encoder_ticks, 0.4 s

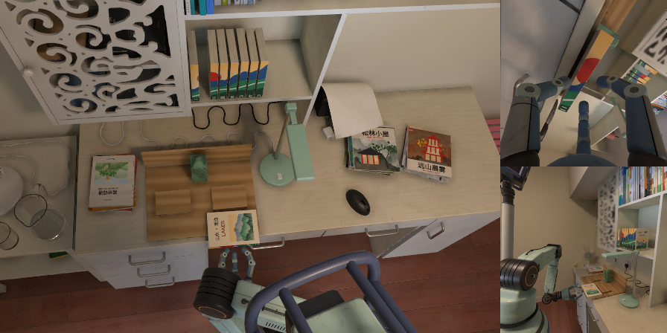R joints -52 77 120 72 -104 20, 352 176 30, 96 -28 0, -1 -3 100, 46, tips 0 -31 146, 27 15 147, -27 16 147. Torso joints 254. Base. Camera 33 375 1457, 38 -23 -90, -37 -92 8
1451,2919,3412,2869,864,2274,46,0,-31,146,27,15,147,-27,16,147,254,0,0,2048

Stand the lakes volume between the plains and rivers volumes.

1519,2911,3390,2796,859,2216,46,0,-31,146,26,15,147,-28,15,146,254,0,0,2048
